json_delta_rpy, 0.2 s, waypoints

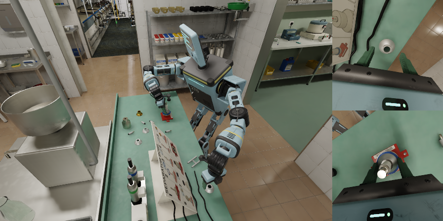R 427 -54 65, -28 25 -93, 65 76 0, 53. L 598 575 52, -1 0 -100, -98 22 1, 70. Base. Camera 1015 780 875, -45 -64 -62, -81 59 -2

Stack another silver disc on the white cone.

{"right": {"position": {"x": 0.1, "y": -0.4, "z": -0.5}, "rotation": {"roll": -0.1, "pitch": 0.0, "yaw": 0.0}, "grip": 0.39}, "left": {"position": {"x": 2.1, "y": -0.7, "z": -23.0}}, "base": {"forward": -0.1, "left": 0.0, "turn_left": 0.0}}
